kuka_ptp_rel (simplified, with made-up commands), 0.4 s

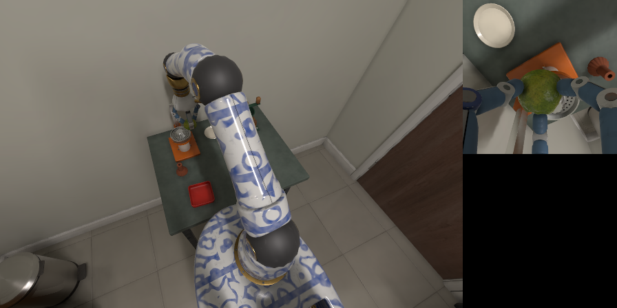R joints -1 43 4 75 -3 61 -111, 619 36 176, 1 0 -100, -46 89 -1, 41, tips 0 -28 146, 25 15 145, -24 14 146. Torso joints 528. Base. Head -24 55. Camera 6 122 782, 52 -24 -82, -41 -91 0

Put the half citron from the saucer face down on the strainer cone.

PTP_REL {A1 -2.99, A2 1.06, A3 0.72, A4 -1.81, A5 -0.58, A6 1.03, A7 2.48}
GRIP(25.9)
